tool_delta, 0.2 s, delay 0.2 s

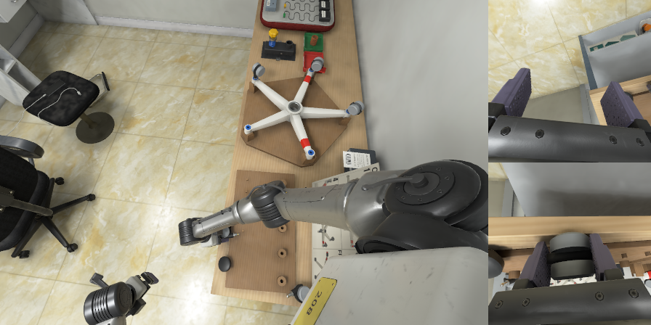R -86 930 107, 55 83 9, -17 0 99, 51. L -317 786 -87, 0 100 0, 62 0 79, 94. Base. Head -52 66. Camera 953, 0 91 41, 100 0 0

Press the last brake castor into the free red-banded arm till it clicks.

R483502480499501499490 L500500500 B500500500
